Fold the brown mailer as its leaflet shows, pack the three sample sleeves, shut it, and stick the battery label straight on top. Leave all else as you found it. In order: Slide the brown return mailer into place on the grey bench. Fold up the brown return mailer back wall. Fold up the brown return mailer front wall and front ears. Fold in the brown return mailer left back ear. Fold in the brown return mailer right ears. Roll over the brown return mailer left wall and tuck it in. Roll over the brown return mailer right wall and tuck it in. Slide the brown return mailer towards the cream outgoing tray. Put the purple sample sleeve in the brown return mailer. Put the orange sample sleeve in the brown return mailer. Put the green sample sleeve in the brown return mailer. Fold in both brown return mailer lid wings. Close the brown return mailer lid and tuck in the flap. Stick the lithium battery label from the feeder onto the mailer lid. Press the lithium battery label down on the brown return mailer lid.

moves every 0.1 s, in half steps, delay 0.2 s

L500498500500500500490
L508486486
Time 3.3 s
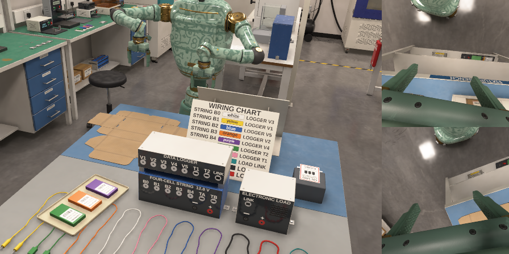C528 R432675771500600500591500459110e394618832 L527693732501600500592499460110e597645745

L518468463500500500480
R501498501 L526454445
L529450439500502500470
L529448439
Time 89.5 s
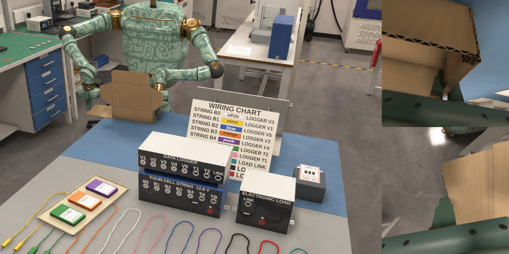C528 R370726715492600501598508481000e337634764 L465716690491581443598498482009e541659720

R508486500497500486500
R511476500495500476500
R511468500495500468500
R513464498493500463500
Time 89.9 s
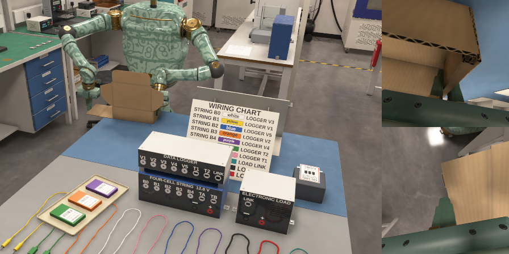C528 R370724715498600500598502481000e334634767 L465716690491581443598498482009e541659720

R513464498492500462500
R515460498492500462500
R518458498494500462500e480498533
R524456498494498462500
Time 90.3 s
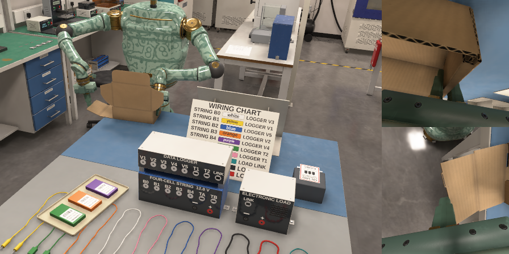C528 R372716715526596495595473482000e327634776 L465716690491581443598499482009e541659720

R527456495493500463500
R528458496493500463500
R532460495493500463500
R537462493493500463500
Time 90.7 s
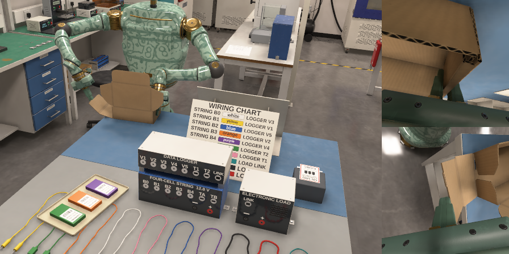C528 R376708714548588491586452483000e324635782 L465716690491581443598499482009e541659720

R537466493493500466500
R524478498495500479500
R508492500498500490500
hold
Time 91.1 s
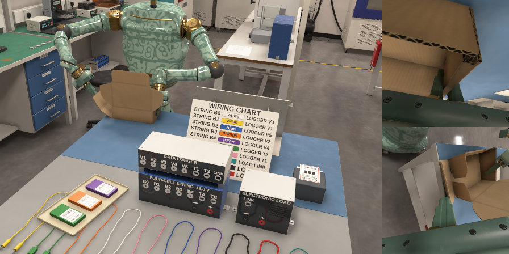C528 R384700712568572487571431486000e324638785 L465716690490581443598499482009e541659720

hold
R521492498497500489500
R539484496496500477518
R549484494496500480500
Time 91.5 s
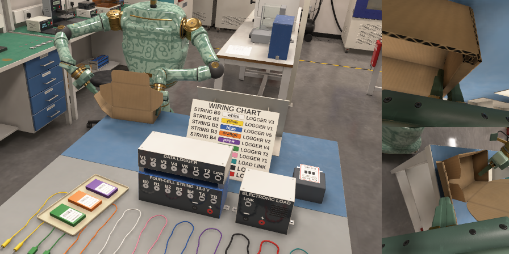C528 R384700712569571487570429487000e324639785 L465716690490581443598499482009e541659720

R552488491497500486527
R558494491
R558500491500500497517e516502471
R559510492
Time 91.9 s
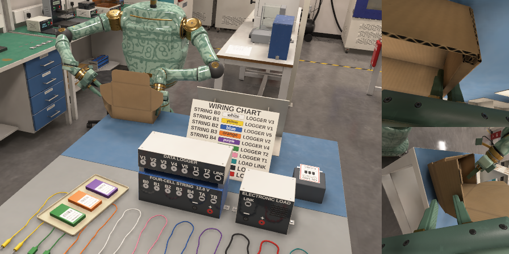C528 R395697710578561485560421489035e326643782 L464716690490581443598499482009e541659720

R559516489500500500517
R556522492500500506500
R549522491502502515506
R538520494502502527500
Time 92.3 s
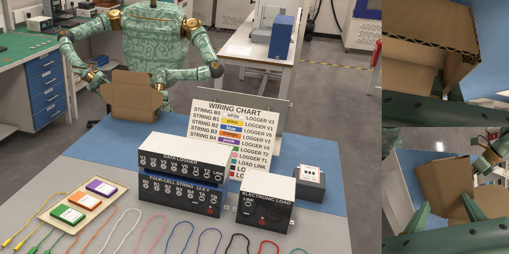C528 R409701708577562485560421488069e331644775 L464716690490581443598499481009e541659720

R525518496501504534493
R513516495499508537500
R504516493494510538494
R500512489490510537500
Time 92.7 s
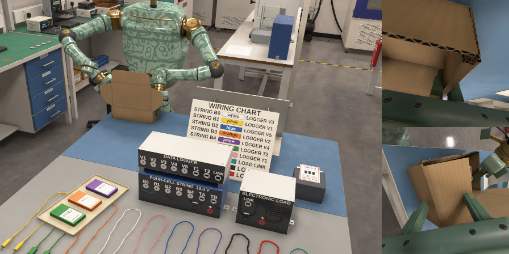C528 R414704707564575484574434486068e336636766 L465716690490581443598499481009e541659720

R500510489489510536497e534444458
R497510492489510536500
R498510493486508536500
R498512493483508533500
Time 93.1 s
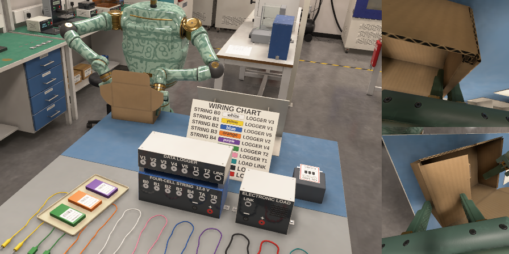C528 R414707704541588475588455483059e342625757 L465716690491581443598499482009e541659720

R497516492480510533495
R494518492479508532500
R494520492476506529494
R493522490474506528500
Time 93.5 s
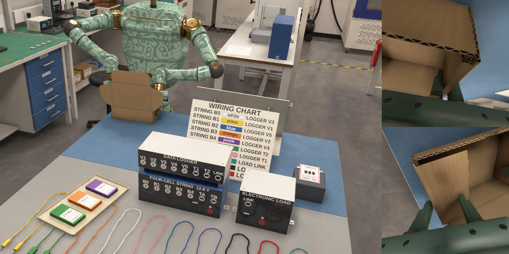C528 R414710702514590459596477482054e349624752 L465716690490581443598499482009e541659720

R493526490474506528493
R490524490474504528500
R491524492474502525490
R493516496484502518491e517534497
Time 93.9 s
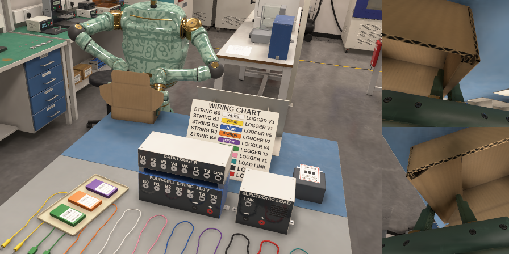C528 R412713701496583444598492481042e356630748 L465716690491581442598499483009e541660720

R499508499495500506500
hold
R500504500
hold
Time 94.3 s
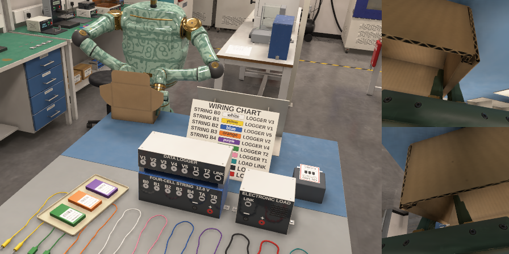C528 R411715700488576436598500481034e359634747 L465716690491581442598499483009e541659720

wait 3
R499506499497500509500
R499508499494498516505e514522497
R499508499492496520500e515528498
R496508499494498521508e517530499
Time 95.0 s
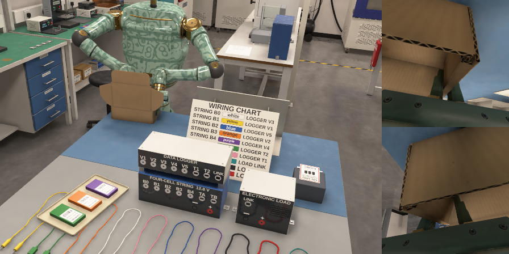C528 R411716700485574435598504482037e360636747 L465716690491581442598499483009e541659720

R497508500498498526500e527524495
R496508502504500528488
R490504502504500520500
R492502503
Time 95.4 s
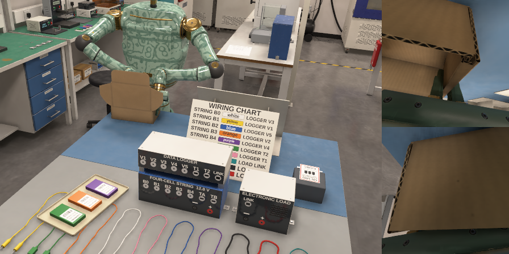C528 R411717699475569432597520484047e365641746 L464716690490581442598499482009e541659720

R489500503502500504500
R486500503
hold
hold
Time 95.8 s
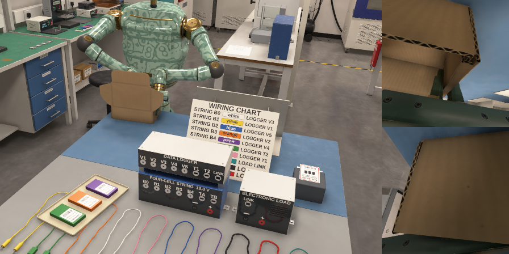C528 R409717700471568433596525484039e365640746 L464716690490581443598499482009e541659720

hold
R493500502502502504490
hold
R493502499500502506490
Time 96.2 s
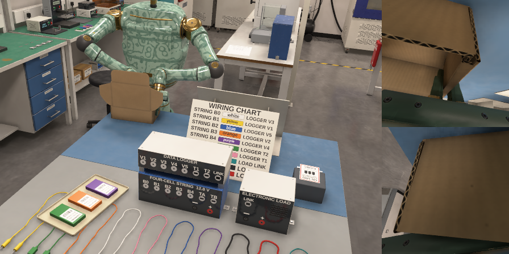C528 R409717700472569433596524484035e364640746 L464716690490581443598499482009e541659720

R493502499500502506490
R494502500500502506490
R494504500499502507490
R496506499500502508490
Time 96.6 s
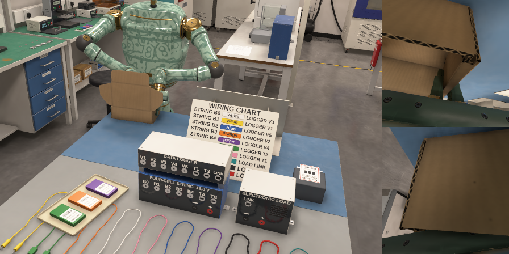C528 R409717700473569433596523484029e363640746 L464716690490581443598499482009e541659720

R496514499500502508490
R496518499500502508490
R496522499
R496524499499502507510
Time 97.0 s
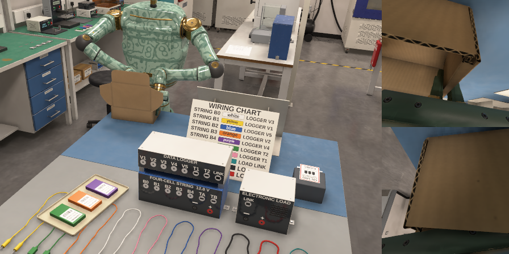C528 R409716700472569433596523484027e363640746 L465716690490581443598499482009e541659720

hold
hold
hold
hold
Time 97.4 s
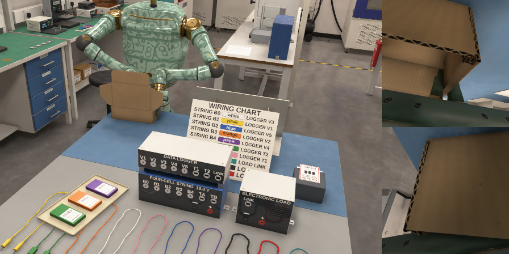C528 R408717700472570434596525485037e364640746 L465716690490581443598499482009e541659720

R498518496494502503491
R498518496494502503478
hold
hold
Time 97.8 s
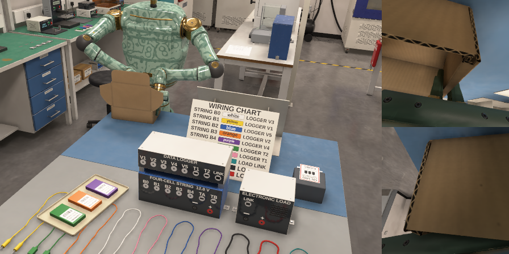C528 R409717700472570435596525485030e364640746 L465716690490581443598499482009e541659720

hold
hold
hold
R497518497495502506510
R497518497495500506504
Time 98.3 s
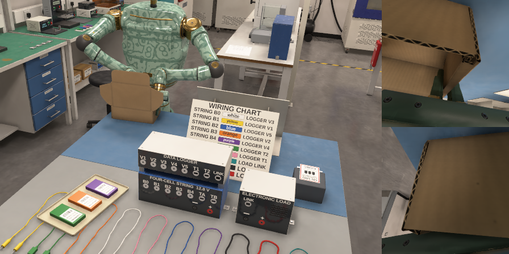C528 R409717700472571435596524485028e364640746 L465716690491581443598499482009e541659720

R497516497497502500500
R497510497500504489500
R498504496502504480500e480492506
R500496494503502479500
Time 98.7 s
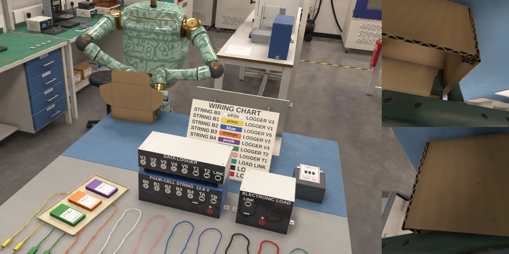C528 R409718701475573437597520485032e362640747 L465716690490581443598499482009e541659720

R500490494505502477500
R503486497508502474500
R503488500506502479500
hold
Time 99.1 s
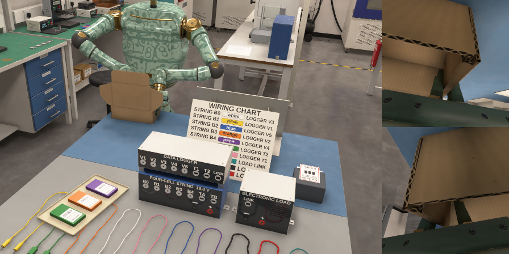C528 R409716700487579441599504484032e356637749 L465716690490581443598499482009e541659720

hold
hold
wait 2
R499500501
R499502501
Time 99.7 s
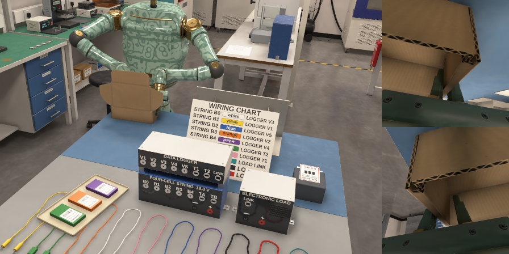C528 R409716700490581442599500483032e354636750 L464716690490581443598499482009e541659720

hold
R499500501
hold
R499498501500500503500
R497500503493500513500
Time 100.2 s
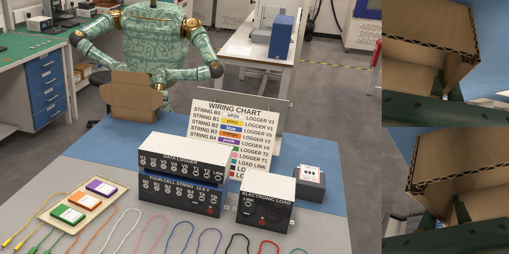C528 R409716700490581442599500483033e354636750 L464716690490581443598499482009e541659720

R495500506488500524494
R495500509486500530500
R493498507484500532493e540514483
R492500506490500523500
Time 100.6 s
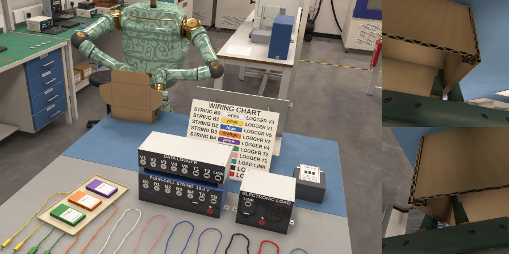C528 R408716701479574436598513483028e359638748 L464716690490581443598499481009e541659720

R489502503498502514500
R490504502502502510500
hold
R493504502502502504490
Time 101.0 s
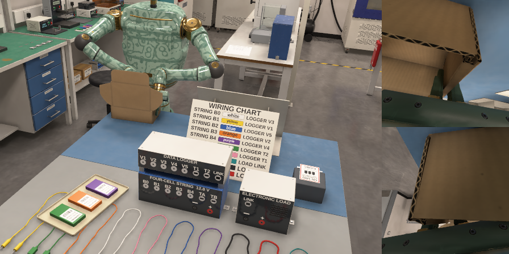C528 R408715701472568433596523483023e362639747 L464716690490581443598499481009e541659720

hold
hold
hold
R496504502502502504495
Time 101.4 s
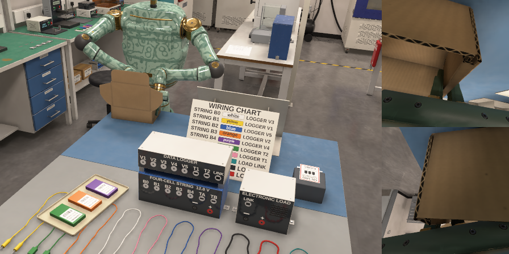C528 R407715701472568433596523483017e362639747 L464716690489581443598500481009e541659720

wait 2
R496512502
R496520502501502501508
R496528502
R494532500e506528505
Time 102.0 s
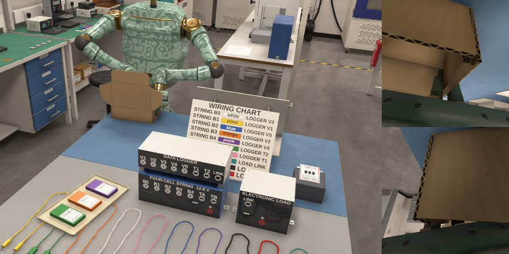C528 R407716701472568432596523483018e362640747 L464716690490581443598499481009e541659720

R494528500e506526505
R496526499500502503510
R496524499499500504505
hold
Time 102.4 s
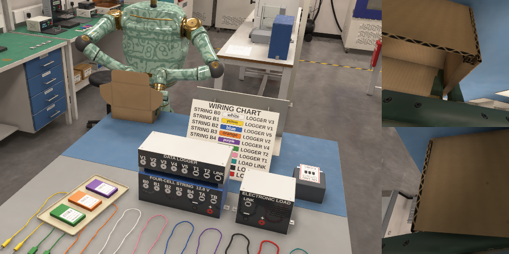C528 R407717702471570435596523482029e362641747 L464716690490581443598499482009e541659720

hold
hold
hold
hold
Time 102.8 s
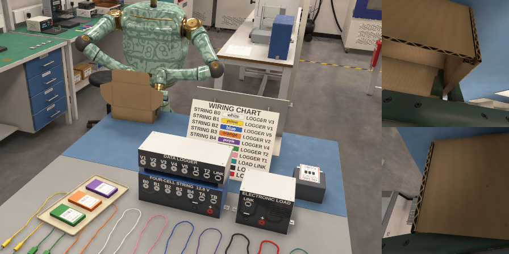C528 R407718702471571435596524483024e362641747 L464716690490581443598499482009e541659720

hold
R497518497493502502491
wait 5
R496518496493500505512
hold
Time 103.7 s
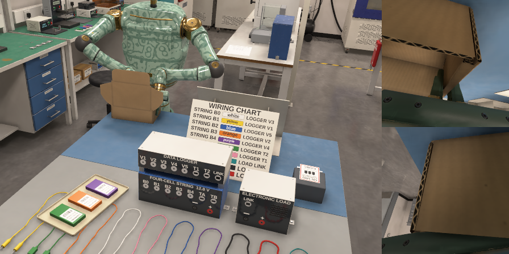C528 R407718702471571436596523483019e362641747 L464716690490581443598499482009e541659720

hold
hold
R497518497494502500500
R498510496498502487500
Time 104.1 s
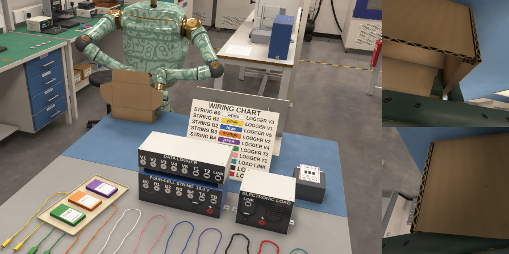C528 R407718702471571435596524483031e362641747 L464716690490581443598499482009e541659720

R501502496505504474500
R501490493509504467500
R504484496509502467500
R504486498505500477500
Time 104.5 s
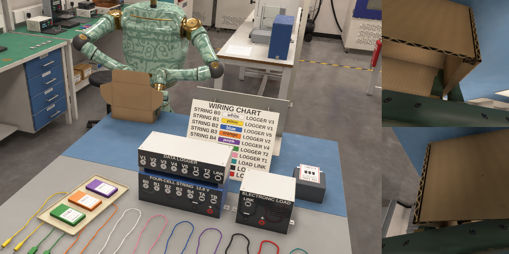C528 R407718701481578440598510482031e356639749 L465716690490581443598499482009e541659720

R501494501
hold
hold
R502472521e496480499
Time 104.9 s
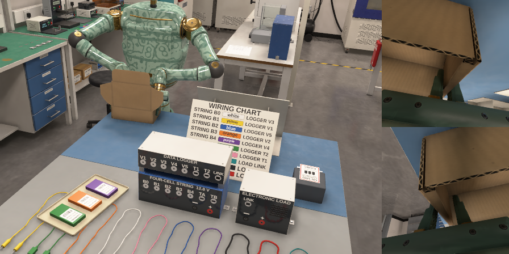C528 R408716701489581442598500482031e353638751 L465716690490581443598499482009e541659720

R506446541
R500434547
R489438541501502501507 L499498499
R470444535503504500500 L487488488500502500500
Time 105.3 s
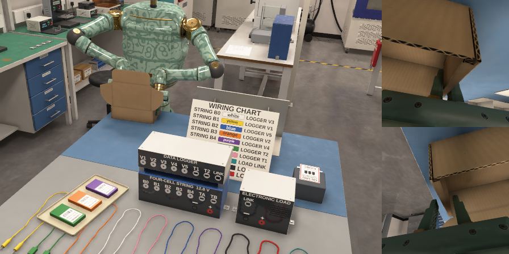C528 R408707707490581442598500482031e350632752 L465716690490581443598499482009e541659720

R456450527503504500507 L474476476500504500500
R434454521504504498500e442452547 L462478465500504500500
R417458513506504500509e433454563 L456484459499504501500
R407462509506506500500 L455490458499506501500
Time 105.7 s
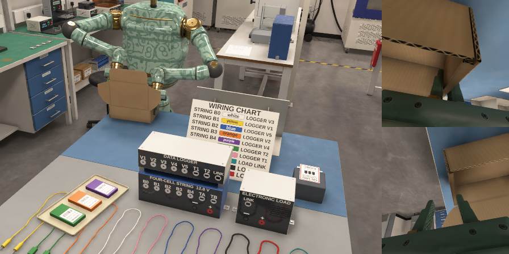C528 R399696714489582444598500480046e340623759 L460713685489582443598499480009e537658718

R401464507506506500509 L455492458499506501500
R400466505507506498500 L455492458499506501500
R400466505507506498510 L455492458499506501500
R400466505506506500500 L455492458501506501500e458488483
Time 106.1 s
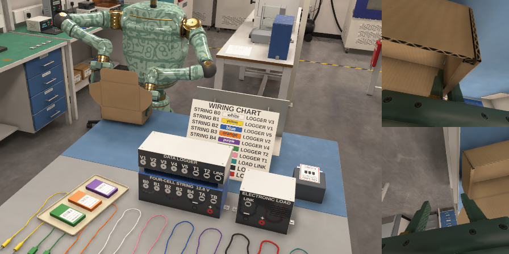C528 R379688715488585448597500476064e326617777 L450711676487581443597498476009e528657714

R407466503506506500500 L457492461501506501500e458486486
R442478504 L474494476
R479492502 L491496492
L503500500499500501500
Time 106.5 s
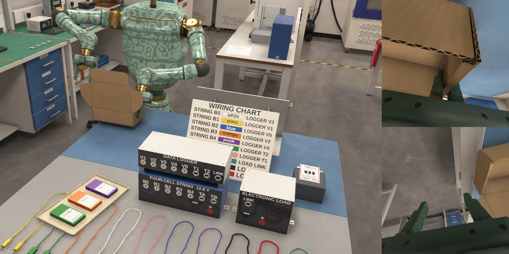C528 R360682716487587452596499473074e320614793 L442710668485582444596499473009e520655712

R503500500
hold
hold
hold
